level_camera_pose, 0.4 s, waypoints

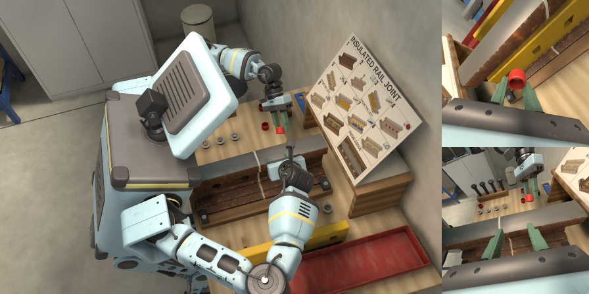R 64 1050 734, -19 59 79, 97 0 23, 49. L 97 1136 929, 16 74 -65, -69 56 46, 31. Base. Camera 1316, -9 79 60, 99 12 0
R516762433481559579597500523049 L524784482516574435431556546031 B500500500

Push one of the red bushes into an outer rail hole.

R516763433481558579597500523049 L517772470524549416420558511018
